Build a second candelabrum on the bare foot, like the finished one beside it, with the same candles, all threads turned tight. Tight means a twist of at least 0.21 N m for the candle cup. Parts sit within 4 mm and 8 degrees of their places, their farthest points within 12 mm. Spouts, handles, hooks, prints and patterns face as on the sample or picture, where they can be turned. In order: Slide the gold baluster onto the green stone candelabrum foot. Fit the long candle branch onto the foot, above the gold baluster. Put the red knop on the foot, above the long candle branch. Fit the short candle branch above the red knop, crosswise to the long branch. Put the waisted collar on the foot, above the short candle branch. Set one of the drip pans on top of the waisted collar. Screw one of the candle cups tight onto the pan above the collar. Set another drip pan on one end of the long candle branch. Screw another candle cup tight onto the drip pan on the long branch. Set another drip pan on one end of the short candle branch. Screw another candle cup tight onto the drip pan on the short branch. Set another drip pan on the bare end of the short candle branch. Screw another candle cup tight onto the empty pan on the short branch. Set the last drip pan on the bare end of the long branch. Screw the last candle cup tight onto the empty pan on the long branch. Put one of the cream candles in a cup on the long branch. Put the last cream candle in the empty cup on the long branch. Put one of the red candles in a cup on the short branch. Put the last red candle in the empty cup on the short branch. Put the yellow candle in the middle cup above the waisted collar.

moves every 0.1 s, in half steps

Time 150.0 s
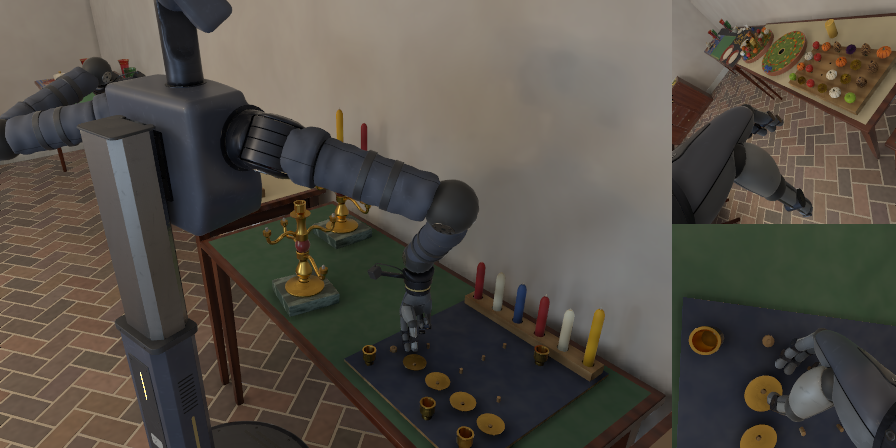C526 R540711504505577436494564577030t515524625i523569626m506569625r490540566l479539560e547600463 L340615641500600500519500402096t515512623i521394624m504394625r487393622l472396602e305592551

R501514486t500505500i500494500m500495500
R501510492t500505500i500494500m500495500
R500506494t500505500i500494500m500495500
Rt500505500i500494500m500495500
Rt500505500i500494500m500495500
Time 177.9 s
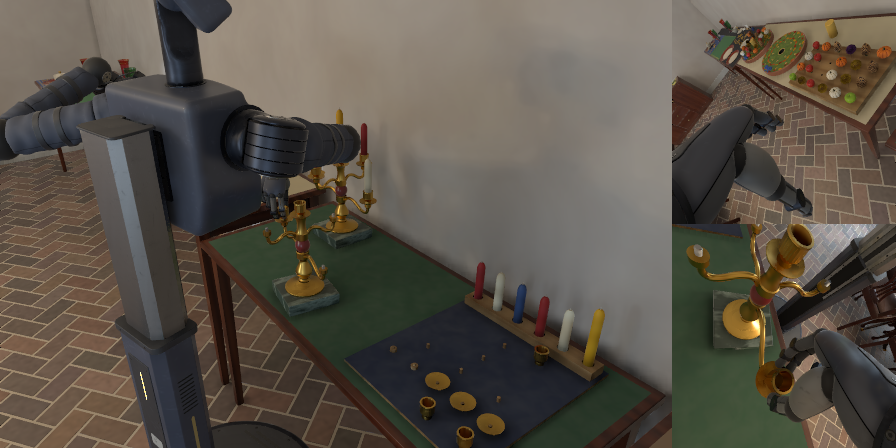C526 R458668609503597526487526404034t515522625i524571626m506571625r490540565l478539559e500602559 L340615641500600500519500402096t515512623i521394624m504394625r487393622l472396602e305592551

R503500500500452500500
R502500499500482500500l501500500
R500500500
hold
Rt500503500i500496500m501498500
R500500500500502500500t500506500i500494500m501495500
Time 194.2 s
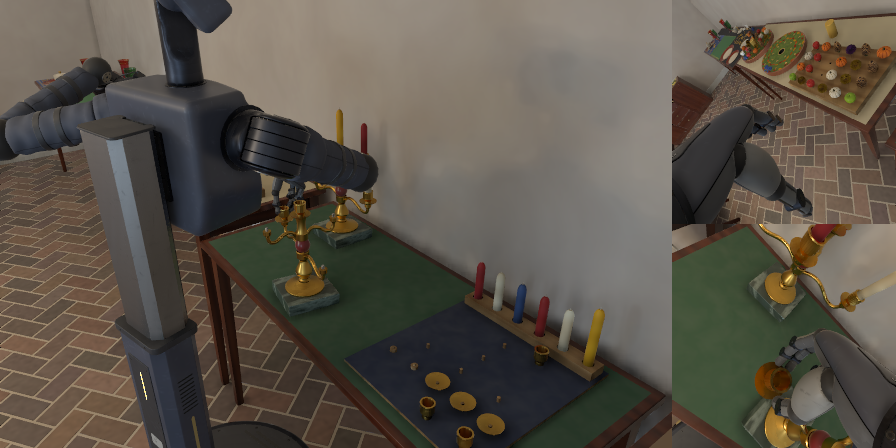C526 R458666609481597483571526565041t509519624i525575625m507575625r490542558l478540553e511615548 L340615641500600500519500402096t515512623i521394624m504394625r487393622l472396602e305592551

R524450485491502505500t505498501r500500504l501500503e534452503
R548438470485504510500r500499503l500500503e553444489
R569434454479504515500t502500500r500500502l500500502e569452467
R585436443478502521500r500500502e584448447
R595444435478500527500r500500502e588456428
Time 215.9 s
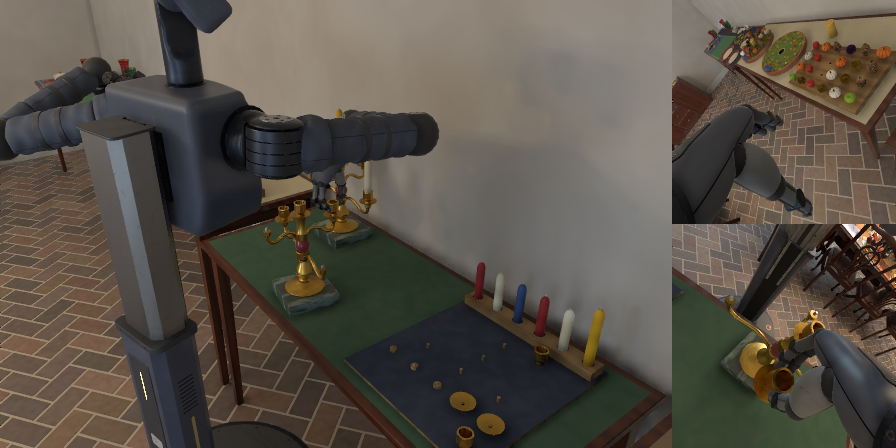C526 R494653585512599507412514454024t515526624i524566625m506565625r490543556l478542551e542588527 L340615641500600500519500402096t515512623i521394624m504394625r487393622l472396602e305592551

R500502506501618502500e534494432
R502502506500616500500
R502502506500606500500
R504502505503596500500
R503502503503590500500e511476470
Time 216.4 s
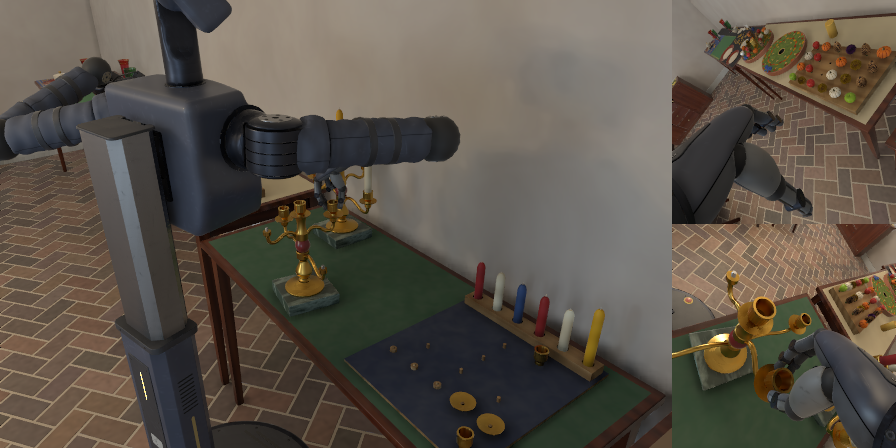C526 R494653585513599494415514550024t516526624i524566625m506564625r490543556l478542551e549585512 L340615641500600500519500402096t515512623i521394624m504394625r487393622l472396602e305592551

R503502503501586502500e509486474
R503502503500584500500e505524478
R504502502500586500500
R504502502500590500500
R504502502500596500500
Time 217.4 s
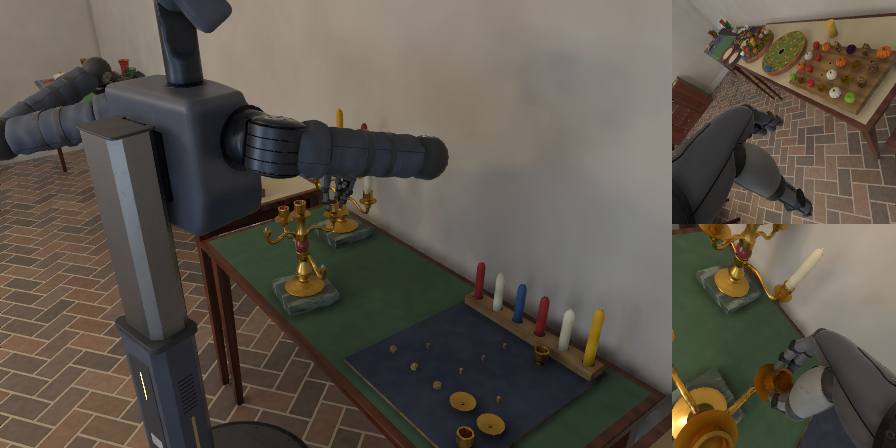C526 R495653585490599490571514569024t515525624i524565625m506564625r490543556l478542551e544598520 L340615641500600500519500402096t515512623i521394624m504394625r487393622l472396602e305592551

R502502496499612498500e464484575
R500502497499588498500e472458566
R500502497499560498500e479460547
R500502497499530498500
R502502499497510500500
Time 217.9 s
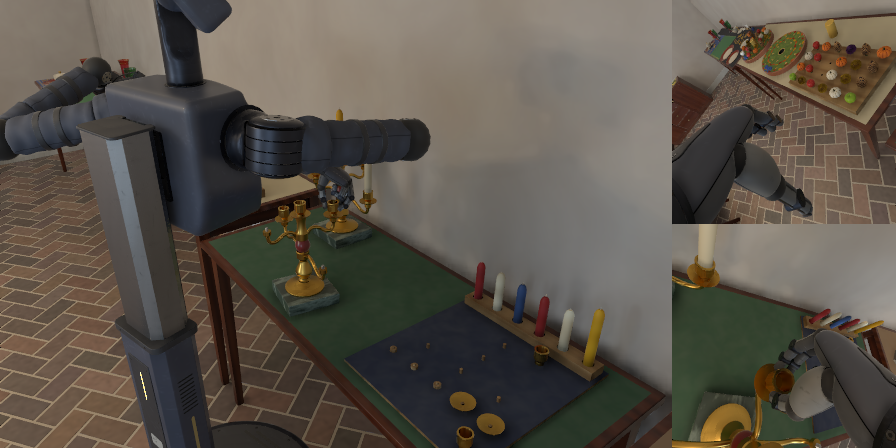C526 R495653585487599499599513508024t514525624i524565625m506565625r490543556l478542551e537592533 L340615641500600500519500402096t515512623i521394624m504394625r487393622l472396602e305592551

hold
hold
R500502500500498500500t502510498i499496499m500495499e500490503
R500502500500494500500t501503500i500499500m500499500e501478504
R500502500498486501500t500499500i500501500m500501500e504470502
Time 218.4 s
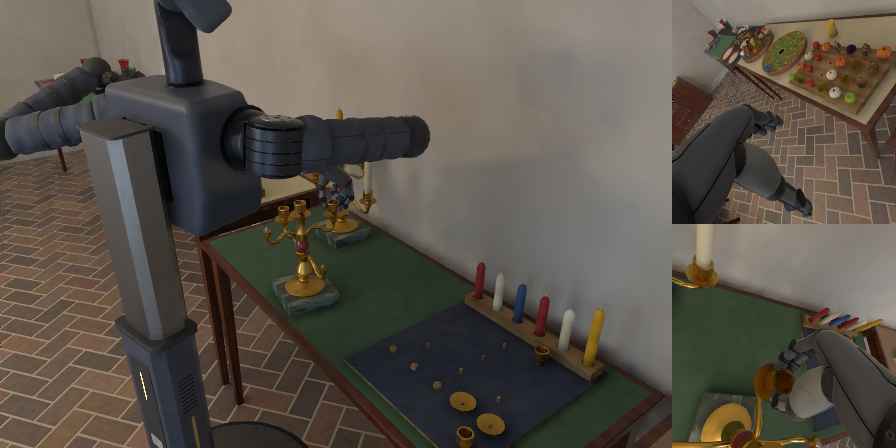C526 R495653585487599498599513509025t514525624i524565625m506565625r490543556l478542551e537590534 L340615641500600500519500402096t515512623i521394624m504394625r487393622l472396602e305592551

R500502500498474501500t500498500i500502500m500502500
R501502502498438504500t500497500i500503500m500504500
R500500503497404508500m500503500
R500498503495388510500
R500496503495384510500t500500499i500501500m500502500r500498502l500499501
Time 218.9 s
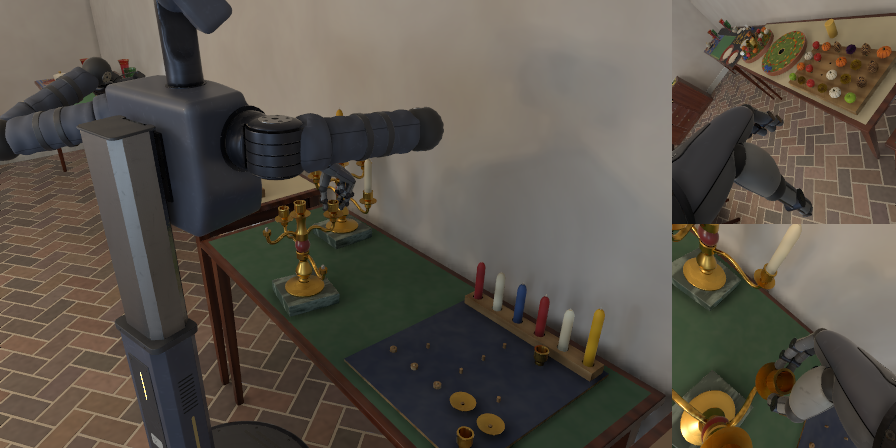C526 R495654585487598486573519565032t514522625i524569625m506569625r490543556l478542551e544584525 L340615641500600500519500402096t515512623i521394624m504394625r487393622l472396602e305592551

R498498501491386508500t500501500i500502500r500497504l500499503
R497498503491388505500r500498506l500499504e514474467
R495498504495392504500l500499503
R497498503498398501500r500501503
R497500497500400500500r500500503l500500502
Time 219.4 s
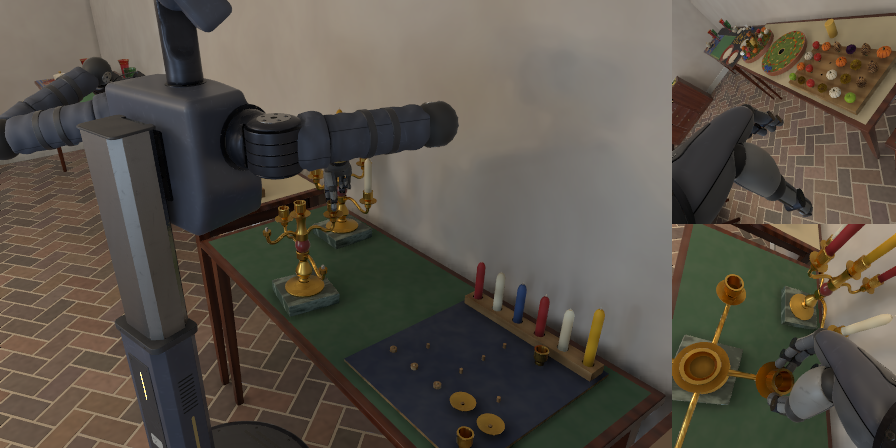C526 R494653585505596474483527595033t514523625i524570625m506570625r490540562l478540555e548579516 L340615641500600500519500402096t515512623i521394624m504394625r487393622l472396602e305592551

R497500497501402502500t501500500
R499500498501402502500r500500502
R499500498500402500500r500500502l500500502
R497500497500398500500e491508523
R497500497500392500500l501499503
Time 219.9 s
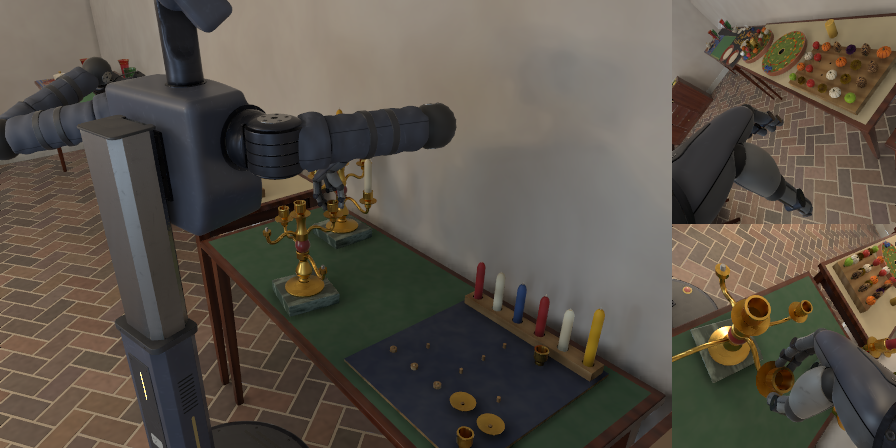C526 R494653585523597488414526543033t515523625i524571625m506570625r490540566l478540558e547580519 L340615641500600500519500402096t515512623i521394624m504394625r487393622l472396602e305592551

R499500496500388500500
R499500496500384500500l501499501
R500500494500384500500e477508544
R502500496500384500500
R503500497500384500500e474496543
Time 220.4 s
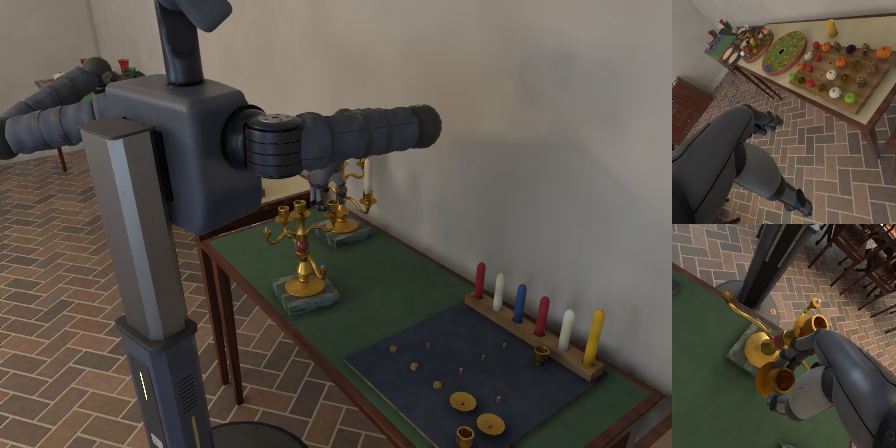C526 R494653584522597514420526446033t515523625i524571625m506570625r490540566l479539559e541583529 L340615641500600500519500402096t515512623i521394624m504394625r487393622l472396602e305592551

R503500497500384500500
R504500499500384500500e477482535
R504502499500384500500e479470531
R504500499502388499500
R503498500500408500500m501500500e489482515
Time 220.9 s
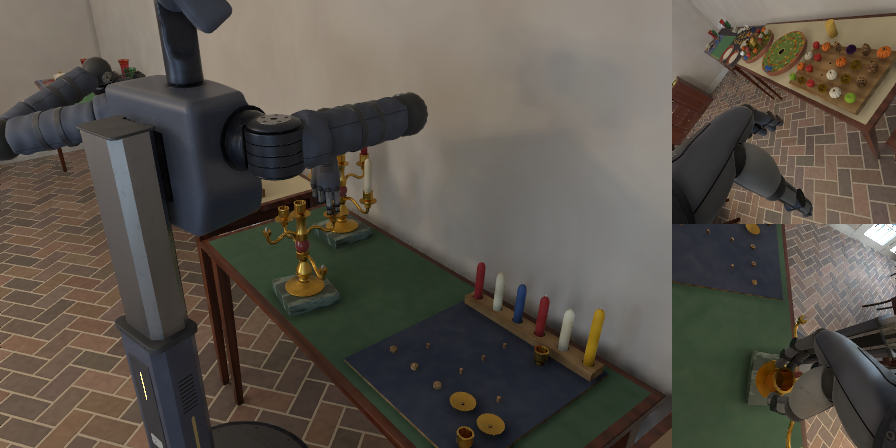C526 R495653585497596526510526404033t515523625i524571625m506570625r490540566l479539559e536579537 L340615642500600500519500402096t515512623i521394624m504394625r487393622l472396602e305592551

R503500500500434500500
R503500500500466500500
hold
hold
Rt500504500i500498500m500496500
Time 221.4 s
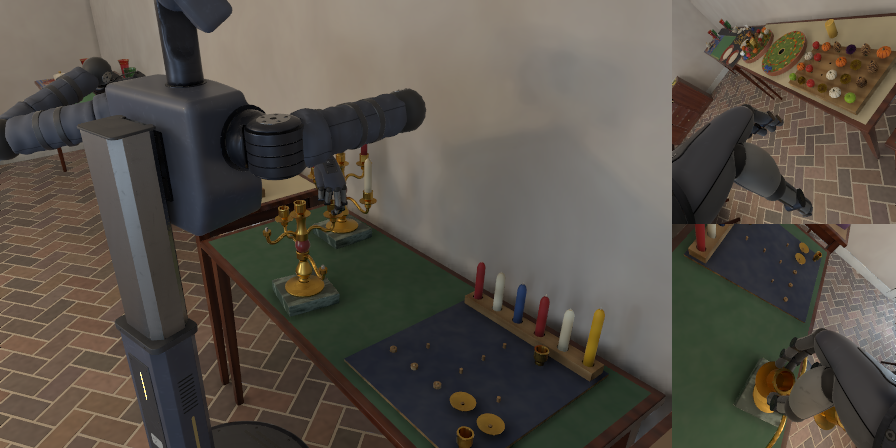C526 R495653585490597524538526411033t515523625i524571625m507570625r490540566l479539559e535577538 L340615641500600500519500402096t515512623i521394624m504394625r487393622l472396602e305592551

R500500500500504500500t500506500i500496500m500495500
R500500500500512500500m500495500
R499500498500526500500t500500499i500496500m500500499
R497500500500562500500t500506499i500499500m499496499e503506497
R496500501500598500500t501512497i499497499m499494498r500500497l500500498
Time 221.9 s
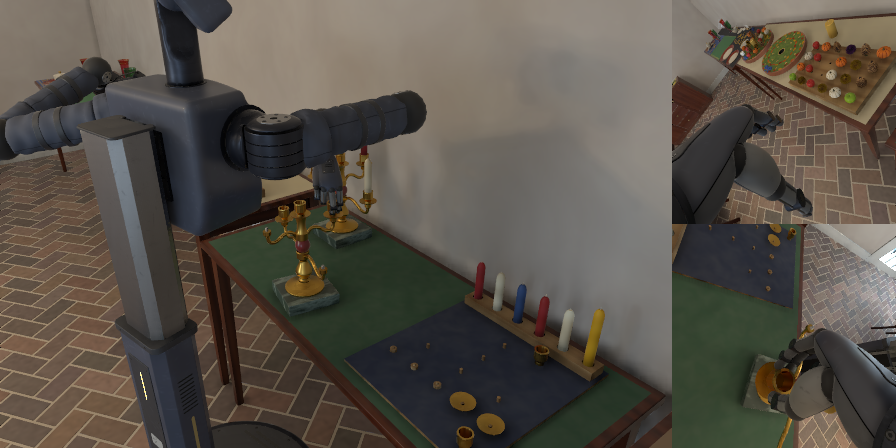C526 R495653584498597526506526404028t514526624i524568625m506569626r490540566l479539559e535578538 L340615641500600500519500402096t515512623i521394624m504394625r487393622l472396602e305592551

R496500501500614500500l501500497e516514479
R496500501500616500500t502510498i499496499m500493498r500500497
R496500501500616500500t502510498i499495499m500492498r500500497l501501497e522506468
R495500504501616502500r500500497
R498500504502616499500r500500497l500500498
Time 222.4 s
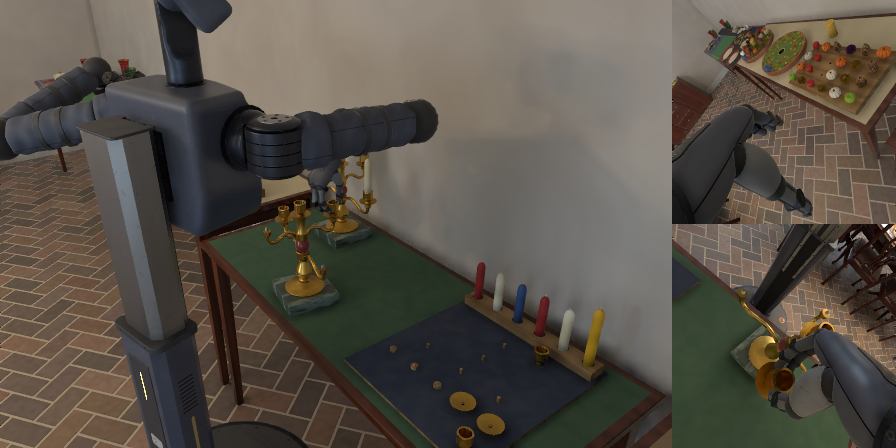C526 R494653585522597513418526449026t516527624i524568625m506568626r490540561l479540555e540581531 L340615641500600500519500402096t515512623i521394624m504394625r487393622l472396602e305592551

R500500506500616500500t501512497i499495499r500500497l500500498e526496454
R500500506500616500500t500512497m500492497l500500498
R501500504502616499500t500513497i499494499r500501497l500501498e522478458
R502500506502610499500t500514496l500501498
R504500505501604502500
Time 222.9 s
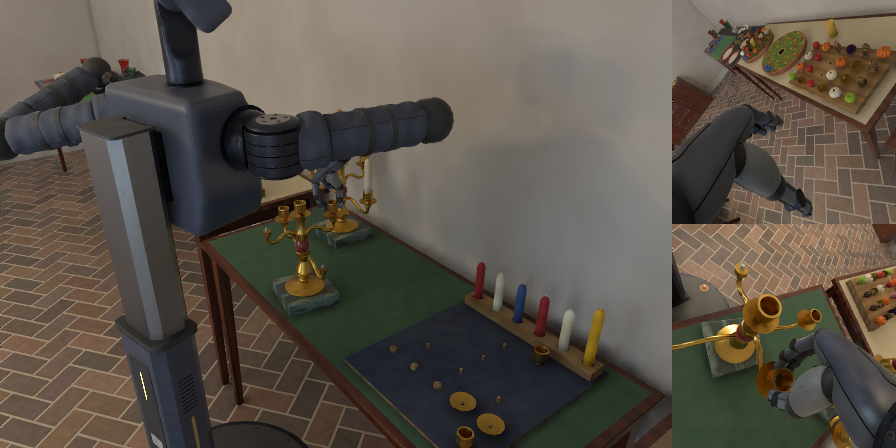C526 R494654585523596487415526546026t516527624i524568625m506568625r491541557l479541552e546578520 L340615641500600500519500402096t515512623i521394624m504394625r487393622l472396602e305592551

R504500505501600502500i499494498r499501499l500501499e507472481
R503500503500596500500e504480489
R504500502500594500500
R504500502500596500500r500502499
R504500502500598500500
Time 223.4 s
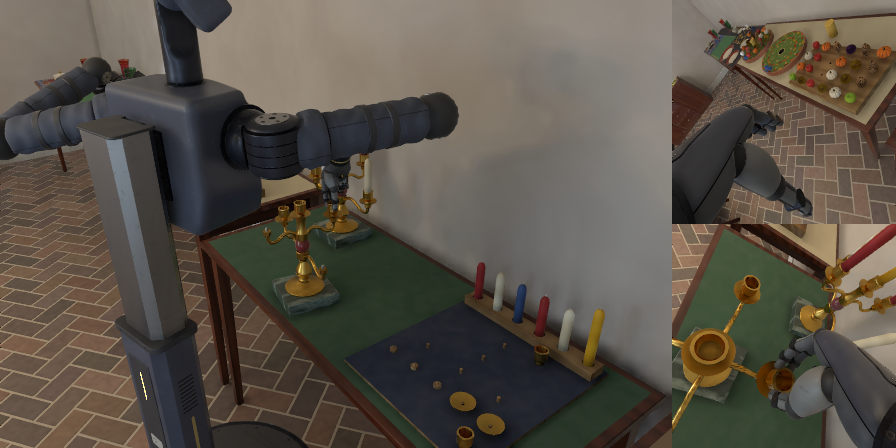C526 R494654585505597475483526595026t515527624i524567625m506568625r490542556l478542551e548575516 L340615641500600500519500402096t515512623i521394624m504394625r487393622l472396602e305592551

R506500500500602500500
R506500500498608501500
R506500500497614500500e484514537
R506500498499616498500
R506500498500616500500e478518542
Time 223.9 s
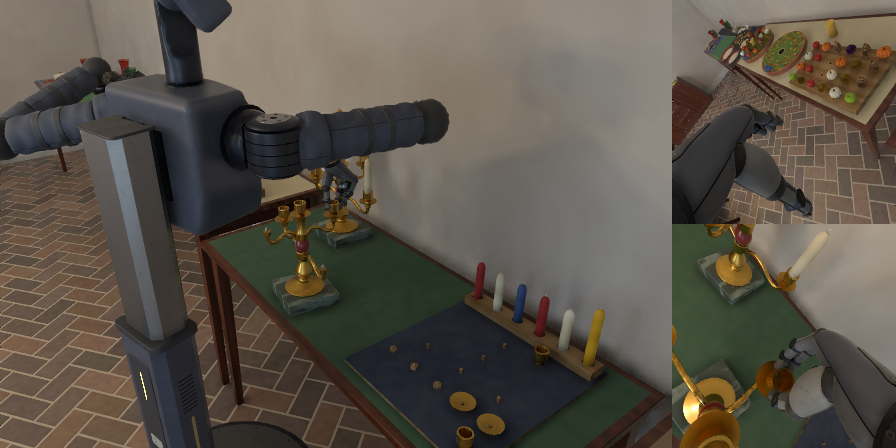C526 R494654585481597483573526564026t515527624i524567625m506568625r490543556l478542551e545579523 L340615641500600500519500402096t515512623i521394624m504394625r487393622l472396602e305592551

R505500496500618500500
R503500495500618500500e474524543
R502500496498616501500
R500500497497598500500
R500500497499572498500
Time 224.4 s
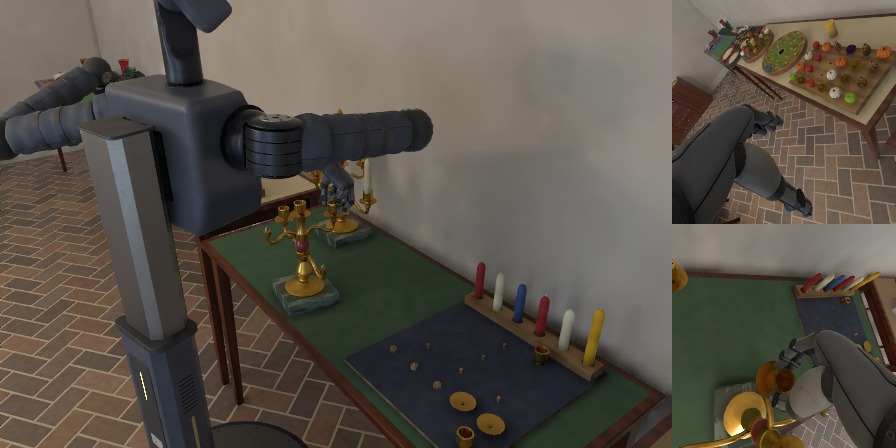C526 R495654585476597507593525474026t514527624i524567625m506568625r490543556l478542551e539587533 L340615642500600500519500402096t515512623i521394624m504394625r487393622l472396602e305592551

R500500497500542500500
hold
Rt503515496
hold
Rt503513497i499495499
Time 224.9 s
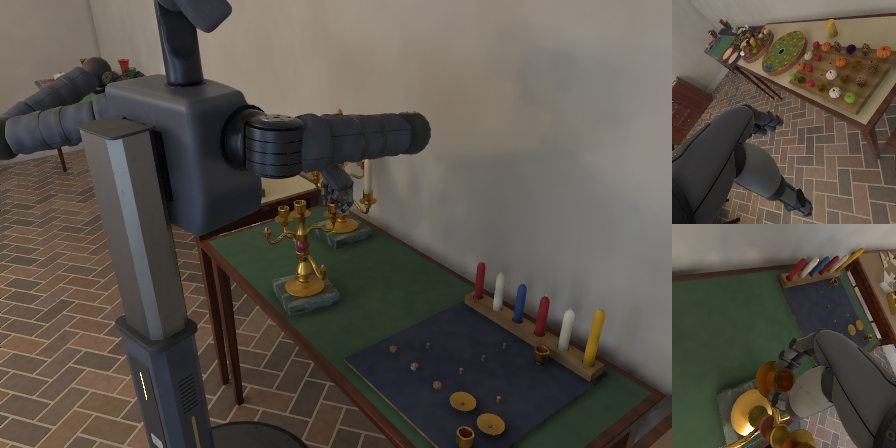C526 R495654585477597510589525463026t514527624i524567625m506568625r490543556l478542551e538589534 L340615641500600500519500402096t515512623i521394624m504394625r487393622l472396602e305592551

Rt501506499i500498500m500497499
R502498499500496500500t499500500i500501500m500501500
R500500500500490500500t499498500i500502500m500502500
R501500502500482500500t499498500i500503500m500503500e505490496
R501500502501450502500i500502500m500502500
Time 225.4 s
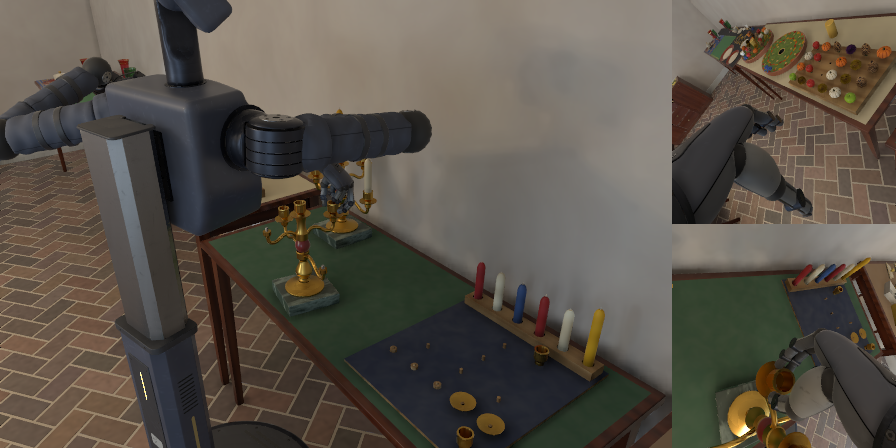C526 R495654585475597507593526474031t514524625i524569625m506570625r490543556l478542551e538588533 L340615641500600500519500402096t515512623i521394624m504394625r487393622l472396602e305592551

R500500503501410502500e519472476
R500500503500388500500i500499500
R500498503500382500500t500499500r500499502l500499501e523466465
R498500504500382500500t501499500i500499500r500498504 Le500498500
R498498504500382500500
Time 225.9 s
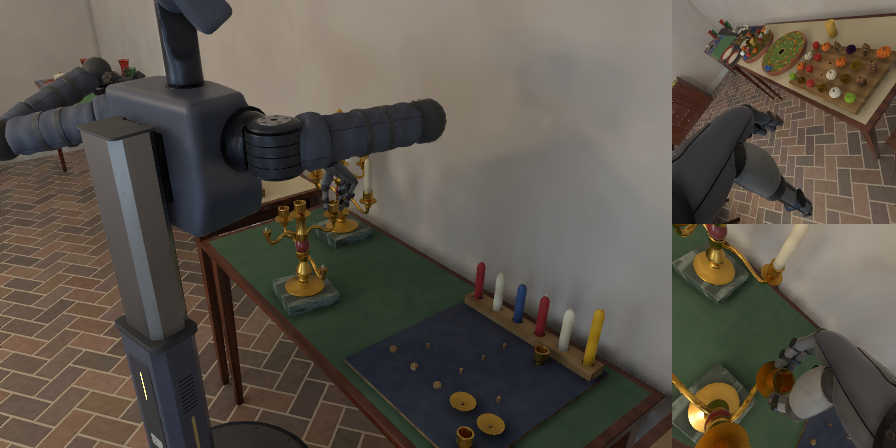C526 R494654585481597482569526567032t514523625i524569625m506571625r490541558l478541552e544580525 L340615641500600500519500402096t515512623i521394624m504394625r487393622l472396602e305592551

R497498503500382500500i500501500r500499504l501498503
R494500500500382500500r500499504l501498503
R496500501501388502500r500499504l501499505e512474471
R497500500501396502500i500501500
R497500500500400500500r500500502l500500503e502480493
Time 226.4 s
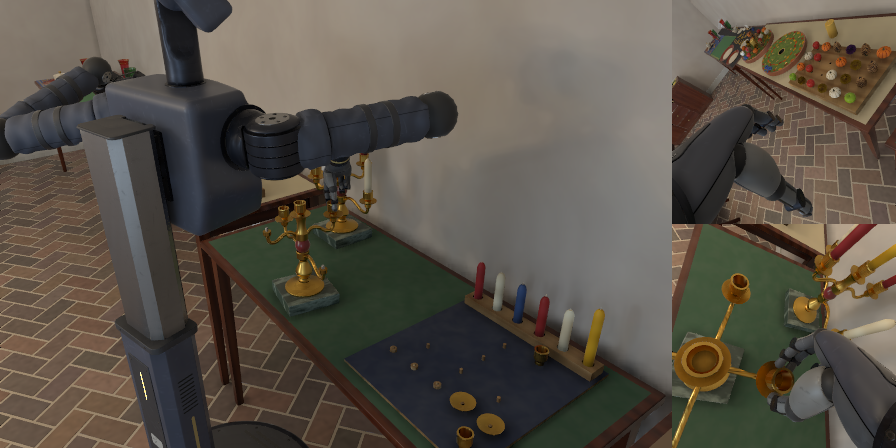C526 R494654585506596474478526594033t515523625i524570625m506571625r490540564l479539557e547574517 L340615641500600500519500402096t515512623i521394624m504394625r487393622l472396602e305592551

R496500498500404500500r500500502
R497498500501404502500l500500502
R499500498501404502500
R499502496500402500500r500500501
R499500496500398500500
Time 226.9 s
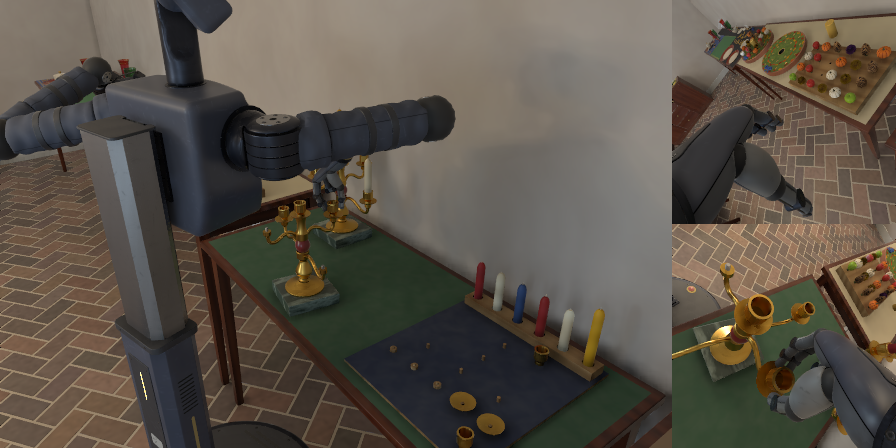C526 R494654585524597489412526541033t515523625i524571625m506571625r490540566l479539559e547577519 L340615641500600500519500402096t515512623i521394624m504394625r487393622l472396602e305592551

R499500496500388500500
R499500496500382500500
R499500496500382500500e478510542
R502500496502382499500
R505500496502380499500e474500543
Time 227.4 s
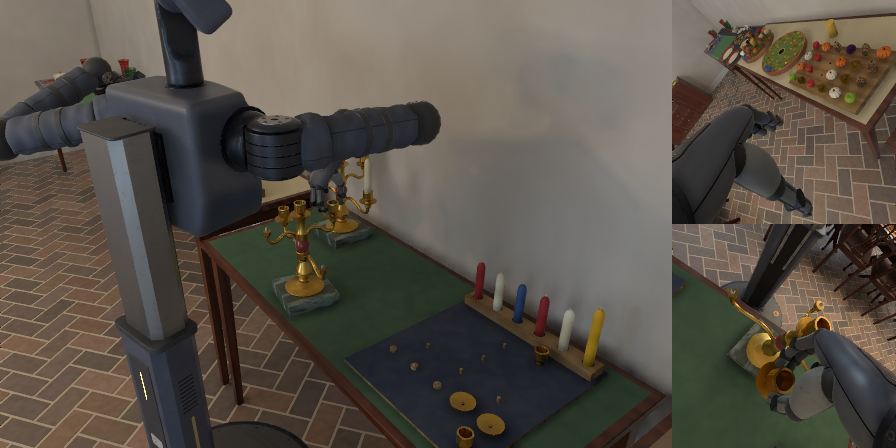C526 R494654584521596516423526442033t515523625i524571625m506571625r490540566l479539560e542582529 L340615641500600500519500402096t515512623i521394624m504394625r487393622l472396602e305592551

R503500497500380500500
R503502497500382500500e476486536
R504502499499382498500
R506498500499382498500
R506500500500394500500e489484515
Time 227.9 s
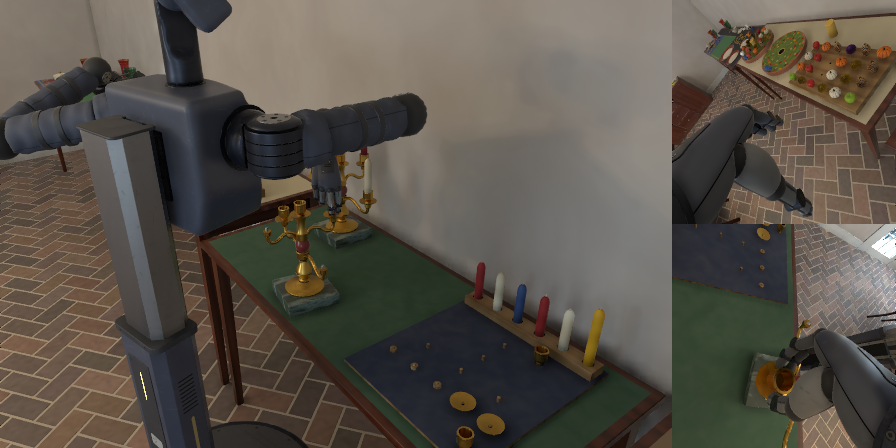C526 R495654585495597525517526405033t515523625i524571625m506571625r490540566l479539560e536579537 L340615641500600500519500402096t515512623i521394624m504394625r487393622l472396602e305592551

R503500500500420500500
R502500499500450500500
R500500500500476500500
hold
hold
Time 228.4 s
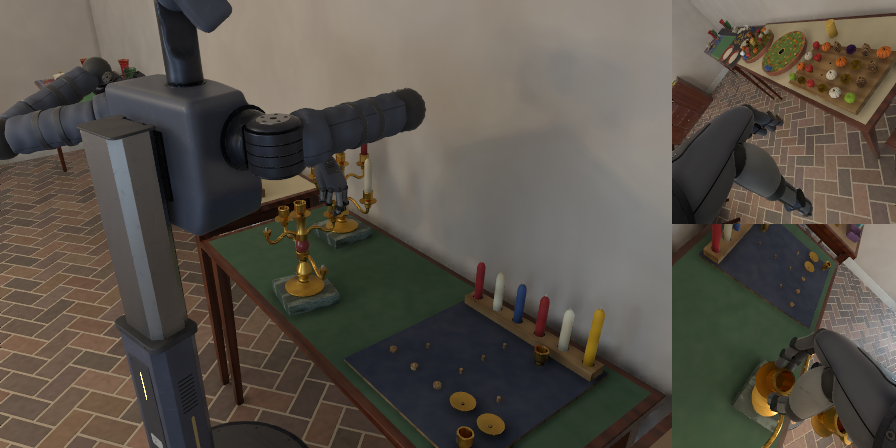C526 R495654585487597523547526416033t515523625i524571625m506571625r490540566l479539560e535577538 L340615641500600500519500402096t515512623i521394624m504394625r487393622l472396602e305592551

hold
R500500500500504500500t500506500i500496500m500495500
R500500500500506500500
R500500500500512500500m500495500
R499500498500526500500i499500500m500498499
R497500500500562500500t501508498i499498500m500495498r500500499l500500499e505506496
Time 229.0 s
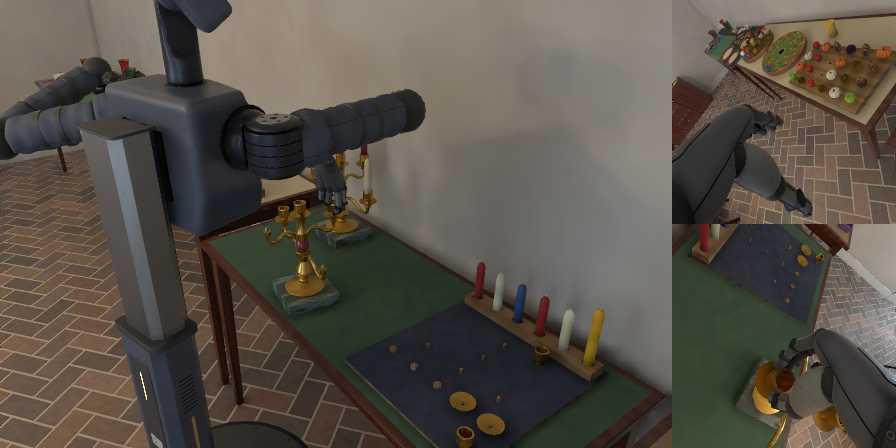C526 R495654584490597524537526411028t514525625i524568625m507569626r490540566l479539560e535578538 L340615641500600500519500402096t515512623i521394624m504394625r487393622l472396602e305592551

R496500501500598500500t502514496i499495499m499493497r500500497l501500497
R496500501500614500500t502516495i499493498m499492497
R496500501501618502500t502515496i499492498m499491497r500500497e521512472
R496500501501618502500r500500497l501500497
R497500503500618500500
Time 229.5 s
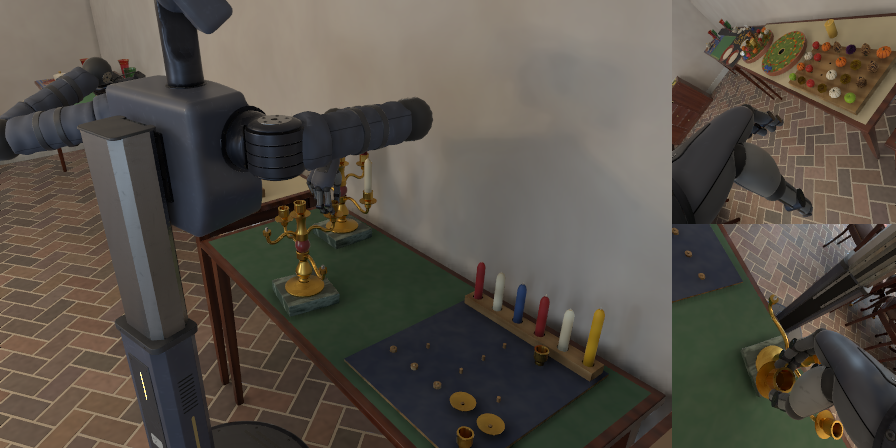C526 R494654585515597521444526421026t515527624i524568625m506568625r490540562l479539556e539581533 L340615641500600500519500402096t515512623i521394624m504394625r487393622l472396602e305592551

R498500504500618500500r500500497e528500455
R498500504502618499500r500500497l500500498
R500500506502618499500
R501500504500616500500e522482458
R501500504501612502500r499501498l500501499
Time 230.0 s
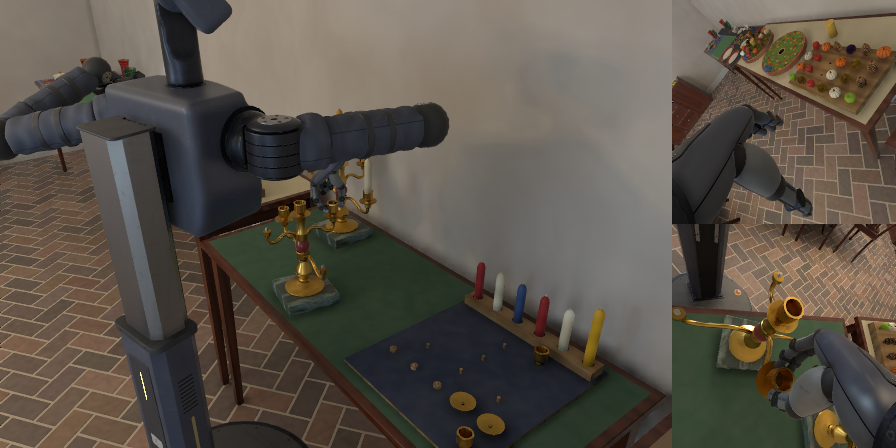C526 R494654585526596496404526514026t515527624i524568625m506568625r491540559l479539553e545580522 L340615641500600500519500402096t515512623i521394624m504394625r487393622l472396602e305592551

R502500506500606500500
R504500505500600500500
R503500503502596499500t500515496r500501499l500501499
R504500502500596500500
R505500503500598500500
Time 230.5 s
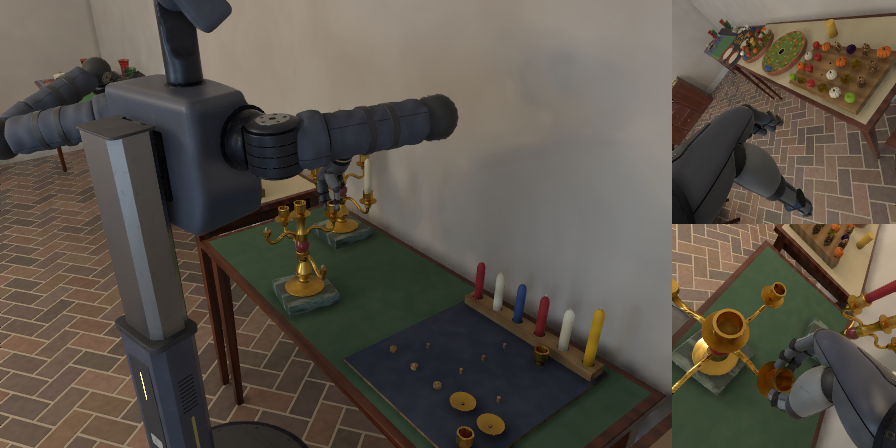C526 R494654585512597477454526585026t515527624i524568625m506567625r490541557l478541552e548575516 L340615641500600500519500402096t515512623i521394624m504394625r487393622l472396602e305592551

R504500502500600500500r500501499l500501499
R506500500500604500500
R506500500499610498500
R506500500499614498500r499502499
R504500499500616500500e483520538
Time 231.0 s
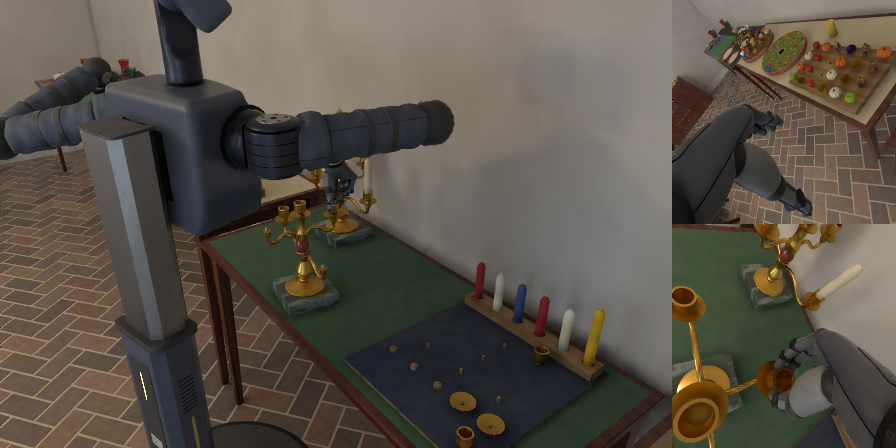C526 R494654585488597477545526585026t515527624i524568625m506567625r490542556l478542551e546580520 L340615641500600500519500402096t515512623i521394624m504394625r487393622l472396602e305592551

R506500498500618500500
R505500496498620501500e474522546
R503500495498620501500
R502500496498618501500e474524540
R502500496499598498500
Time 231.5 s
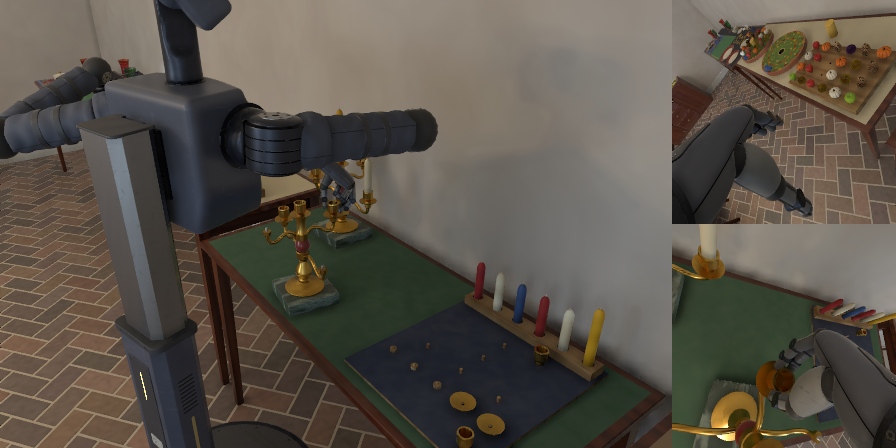C526 R495654585474596501596526498026t514526624i524567625m506567625r489543555l478542551e540586531 L340615641500600500519500402096t515512623i521394624m504394625r487393622l472396602e305592551

R500498497499572498500
R500500497498542501500m501493498
hold
hold
R502500499500500500500
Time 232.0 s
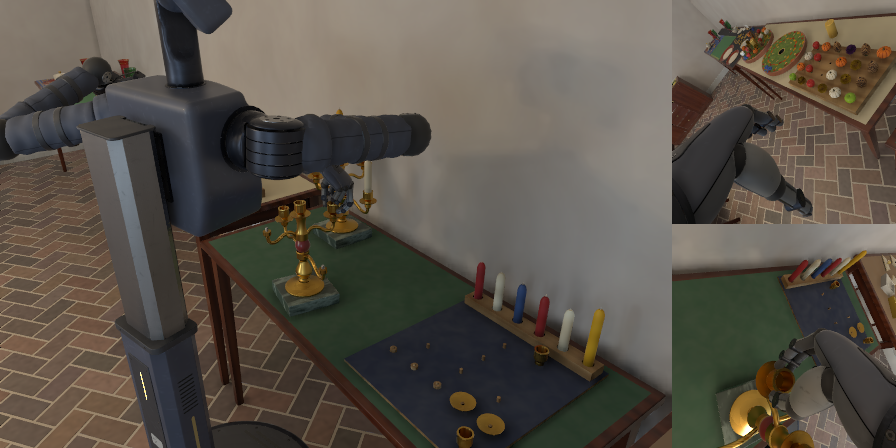C526 R495654585476597509590526465026t514526624i524567625m507567625r489543555l478542551e538589533 L340615641500600500519500402096t515512623i521394624m504394625r487393622l472396602e305592551

hold
Rt501514497i499494499m499494498
Rt501506498i500497499m500497499
R500500500501498502500t500499500i500501500m500501500
R500500500501490502500t500498500i500502500m501502500
R500498500500480500500t500498500i500503500m500503500
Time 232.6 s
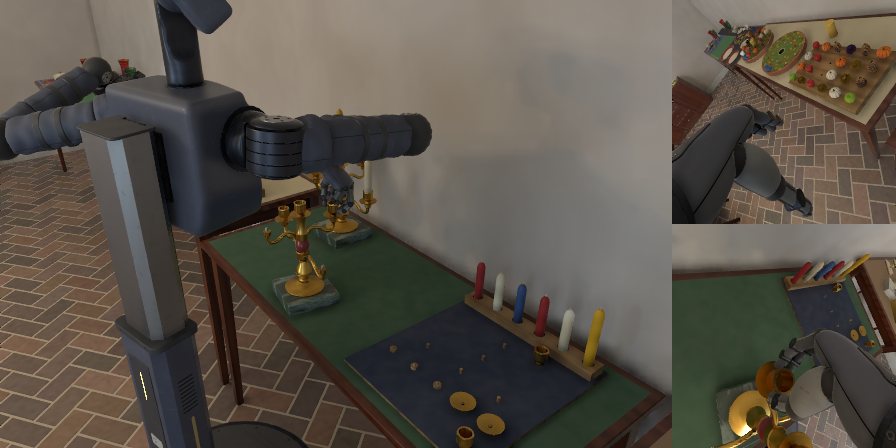C526 R495654585476597508592526470030t514524625i524569625m507569625r489543555l478542551e538589533 L340615641500600500519500402096t515512623i521394624m504394625r487393622l472396602e305592551

R501500502500450500500t500498500i500503500
R501500504500412500500i500501500m500502500e517476477
R501500504500390500500m500501500r500499502l500499501
R500498503500384500500t501500500r500498506l501498505e524466464
R497500503500384500500t501500500
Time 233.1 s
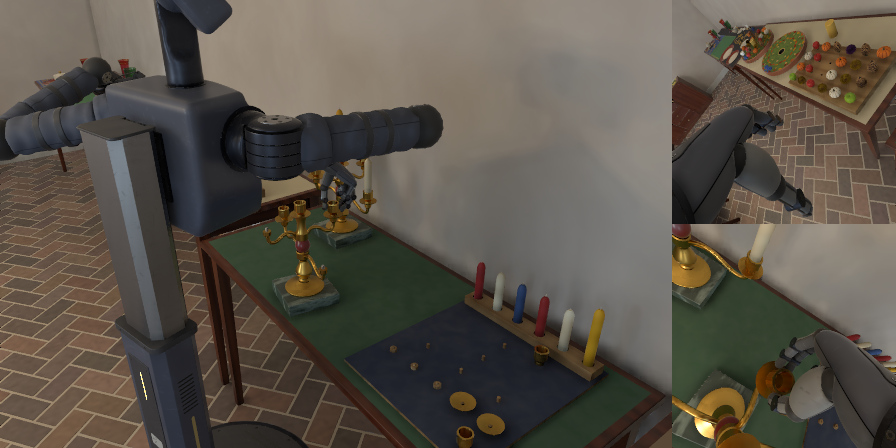C526 R495654585478597486582526551033t514523625i524570625m507571625r490542559l478540553e543583527 L340615641500600500519500402096t515512623i521394624m504394625r487393622l472396602e305592551

R497498503500384500500r500499503e522474458
R497498503500384500500r500500502l500500502
R496500501501384502500r500500502l500500502
R496502498501388502500e512482468
R497500500501396502500r500500502l500500502e505468485
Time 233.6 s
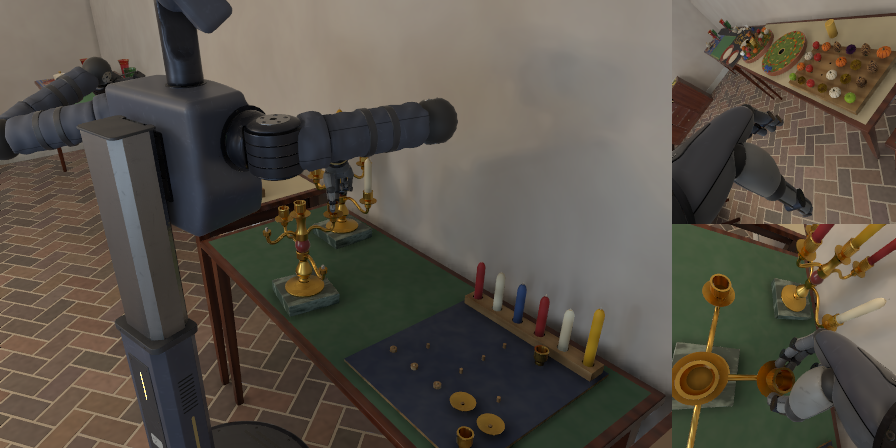C526 R494654585502597474495526596033t515523625i524570625m507571625r490541563l478540557e548577517 L340615641500600500519500402096t515512623i521394624m504394625r487393622l472396602e305592551

R497500500500402500500r500500502
R496500501500406500500
R496500498500406500500l501500501
R497500497500406500500r500499501
R499500496500404500500
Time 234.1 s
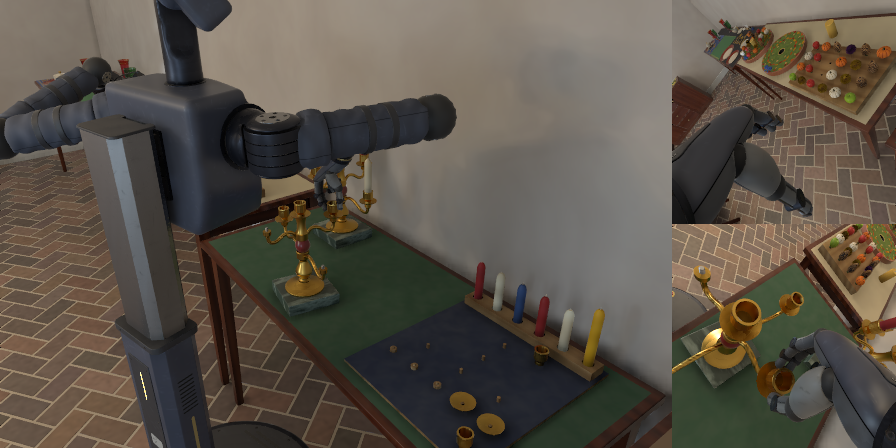C526 R494654585521596484423526558033t515523625i524570625m507571625r490541565l479540559e547576518 L340615641500600500519500402096t515512623i521394624m504394625r487393622l472396602e305591551

R500500497500398500500l500499501
R499500496500390500500r500500501e486520533
R499500496500386500500
R500498497500384500500e478510542
R502500496500382500500
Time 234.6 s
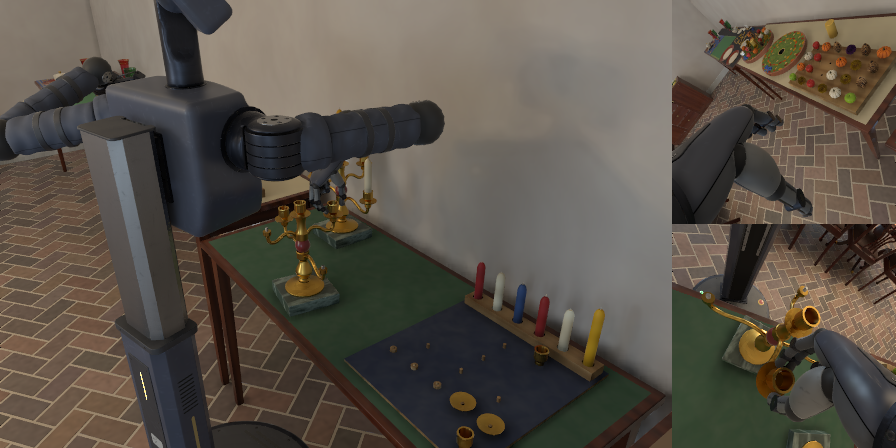C526 R494654585524597510411526463033t515523625i524570625m507571626r490541566l478539560e543581526 L340615642500600500519500402096t515512623i521394624m504394625r487393622l472396602e305592551

R502500496500382500500e474500543
R503500497500384500500
R504500499500384500500e476490536
R504502499500384500500
R504500499500384500500e481484524
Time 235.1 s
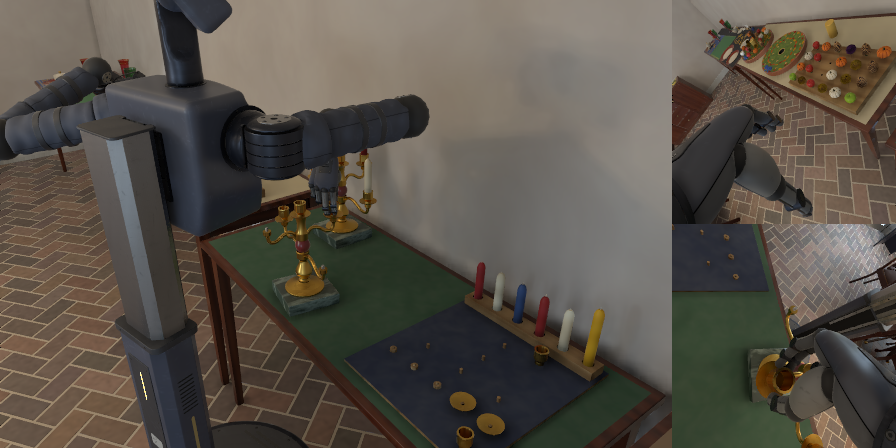C526 R494654585502597526491526404033t515523625i524570625m507571626r490541566l478539560e537580536 L340615641500600500519500402096t515512623i521394624m504394625r487393622l472396602e305592551

R504500499500396500500
R503500500499420498500
R503500500499450498500
R503500500500478500500
R500500500
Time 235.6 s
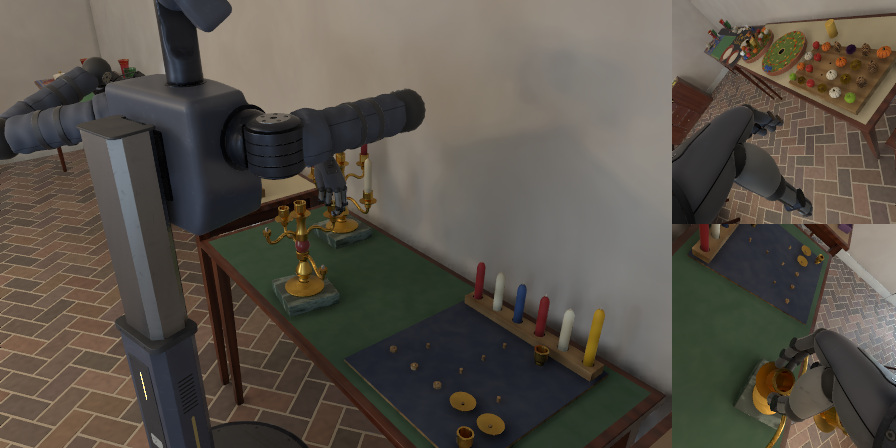C526 R495654584489597523541525412033t515523625i524570625m507571626r490541566l478539560e535578538 L340615641500600500519500402096t515512623i521394624m504394625r487393622l472396602e305592551

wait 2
Rt500506500i500496500m500494500
R500500500502504499500
R500500500502514499500i500496500m500494500
R500500500500526500500t500502499i499500500m499498499
R498500501500562500500t502513497i499495499m499493497r500500498l501501499e505504496
